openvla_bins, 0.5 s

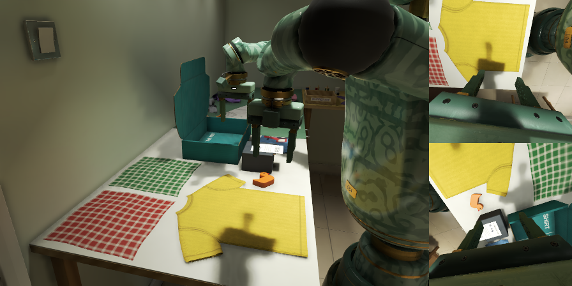R 71 -79 957, 2 93 37, -93 -12 35, 78. L 134 25 669, 1 93 37, 91 15 -40, 67. Base. Camera 1266, 0 -93 -37

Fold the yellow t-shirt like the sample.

114 154 93 129 67 102 167 137 150 122 127 70 104 137 128 128 128
